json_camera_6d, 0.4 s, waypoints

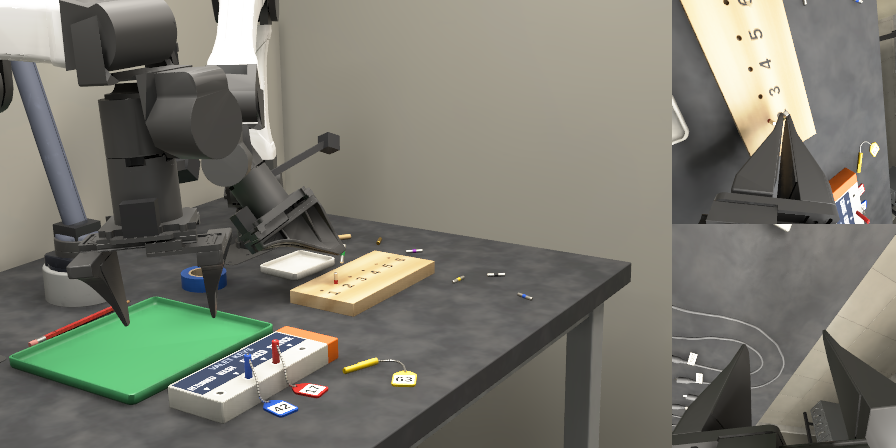R -149 75 998, 10 98 19, 100 -10 0, 75. L 1 28 1467, 58 81 8, 36 -17 -92, 4. Camera 495, -3 -96 -27
{"right": {"position": [-0.149, 0.075, 0.998], "rotation": [-0.017, -0.192, 0.981, 0.995, -0.097, -0.001], "gripper": 0.075}, "left": {"position": [0.001, 0.028, 1.467], "rotation": [0.729, -0.566, 0.385, 0.357, -0.165, -0.919], "gripper": 0.004}}

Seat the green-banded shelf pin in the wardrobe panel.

{"right": {"position": [-0.149, 0.075, 0.998], "rotation": [-0.018, -0.193, 0.981, 0.995, -0.096, -0.001], "gripper": 0.075}, "left": {"position": [-0.010, 0.028, 1.482], "rotation": [0.736, -0.665, 0.129, 0.149, -0.027, -0.988], "gripper": 0.000}}
